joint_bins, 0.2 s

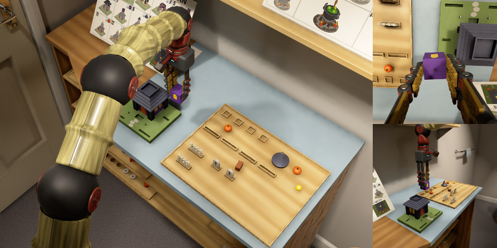R joints 2 38 19 61 0 61 17, 771 -29 167, 1 0 -100, 33 95 0, 39. Torso joints 248. Base. Camera -185 -347 1305, 58 18 -80, 29 -96 0

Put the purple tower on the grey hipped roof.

116 130 124 123 127 135 146 66 128 128 128 128
